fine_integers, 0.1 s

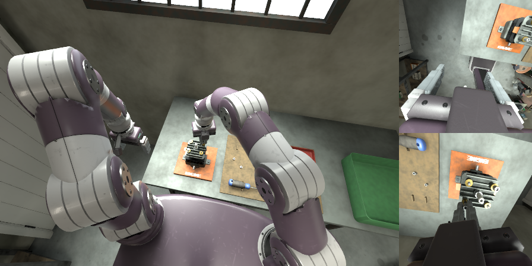R 447 90 988, 0 0 -100, -35 94 0, 9. L 300 334 1084, -1 0 -100, 0 -100 0, 94. Base. Camera 11 17 1722, 54 11 -84, 21 -98 0
44668,9005,98847,5630,-30887,-9,905,29994,33363,108365,31377,51,-114,9400,0,0,0

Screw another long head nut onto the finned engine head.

44745,8949,98550,5622,-30885,-8,5,30001,33313,108379,31382,51,-113,9400,9,-5,3
